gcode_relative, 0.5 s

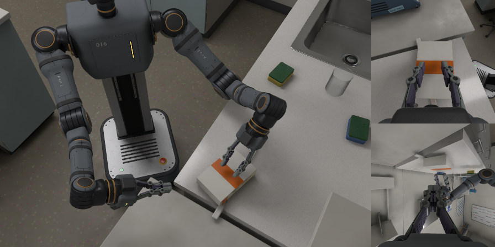R 649 69 139, 0 93 -37, -100 0 0, 0. L 605 288 91, 32 -54 -78, -86 -50 0, 40. Camera 1051 37 1079, -54 12 -83, 23 97 0

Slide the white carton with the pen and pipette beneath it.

T1 G91 G1 X-0.3 Y-0.3 Z0.2 A0.0 B0.0 C0.0 S0.3
T2 G91 G1 X0.9 Y-0.5 Z-20.7
